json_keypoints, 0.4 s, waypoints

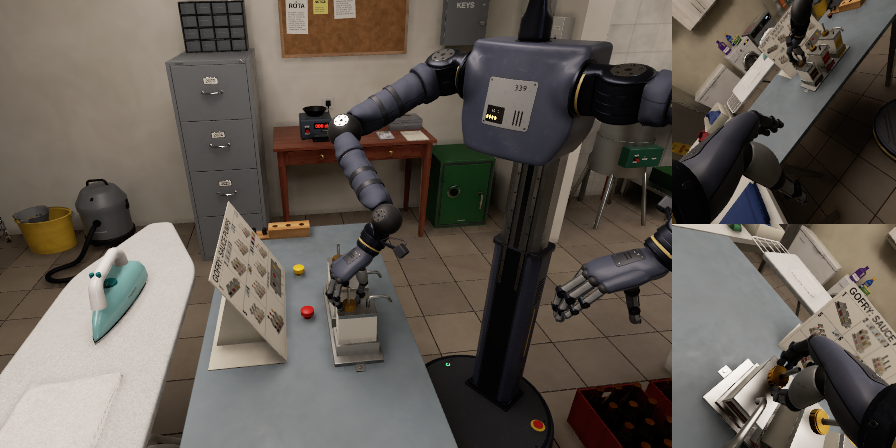R 556 -92 149, 0 -1 -100, 96 -30 0, 30, tips 15 25 124, 24 71 125, 6 68 126, -10 40 66, -21 40 59. L 420 380 327, 0 0 -100, -57 82 0, 96, tips 15 12 123, 21 -106 124, 4 -106 125, -13 -107 122, -28 -104 102. Base. Camera 1128 551 807, -57 -68 -46, -76 65 -2
{"right": {"points": [556.7, -91.2, 269.4, 532.5, -84.5, 149.4, 580.0, -99.3, 149.3], "thumb": [14.8, 24.9, 124.3], "index": [23.9, 70.9, 125.1], "middle": [6.5, 68.5, 125.8], "ring": [-10.0, 40.2, 65.9], "little": [-21.1, 39.6, 59.1]}, "left": {"points": [420.0, 380.6, 446.9, 386.7, 428.0, 326.9, 453.0, 332.9, 326.9], "thumb": [15.1, 12.0, 123.1], "index": [21.1, -105.7, 124.2], "middle": [4.0, -106.2, 125.3], "ring": [-12.5, -106.9, 121.5], "little": [-28.1, -104.4, 102.2]}, "base": [0.0, 0.0, 0.000]}

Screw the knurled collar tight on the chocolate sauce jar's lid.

{"right": {"points": [556.5, -90.1, 269.1, 541.9, -85.3, 149.1, 570.0, -96.2, 149.0], "thumb": [18.0, 52.1, 114.9], "index": [21.6, 54.1, 121.5], "middle": [5.8, 53.9, 120.3], "ring": [-10.0, 40.2, 61.9], "little": [-21.1, 39.6, 56.1]}, "left": {"points": [419.8, 380.7, 446.9, 386.5, 428.1, 326.9, 452.9, 333.0, 327.0]}}
